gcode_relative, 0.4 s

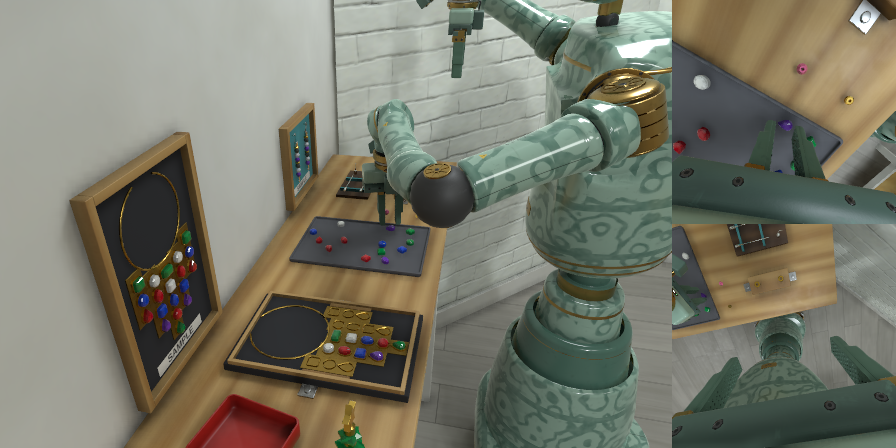R 334 -100 300, 0 0 -100, 0 -100 0, 110. L 443 135 33, -1 0 -100, -95 -30 1, 22. Base. Camera 301 1080 558, 23 -84 -49, -97 -25 -4

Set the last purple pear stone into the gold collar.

T2 G91 G1 X-1.2 Y-0.6 Z-14.5 A0.0 B0.1 C-0.4 S9.0
